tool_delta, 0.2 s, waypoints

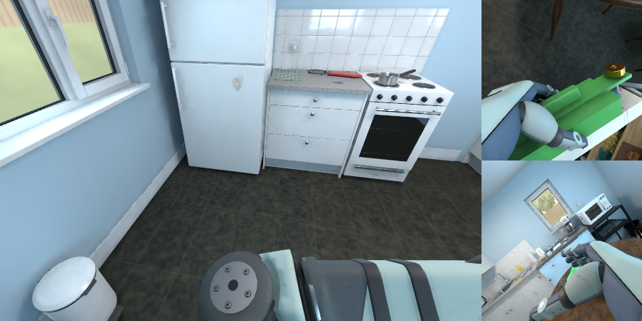R 535 179 -121, 72 -2 70, 70 1 -72, 81, tips 13 -10 103, 18 89 104, 3 89 106, -11 90 102. L 259 609 -232, -23 43 -87, -38 -86 -33, 62, tips 12 -4 106, 17 -80 106, 3 -76 105, -11 -76 102. Base. Head 86 35. Camera 1417, 0 57 82, 100 0 0

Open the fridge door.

R500500500500500500499t500500500i500500500m500500500r500500500 L497492500500499500485t503466495i500514501m501514498r500508500 E500500
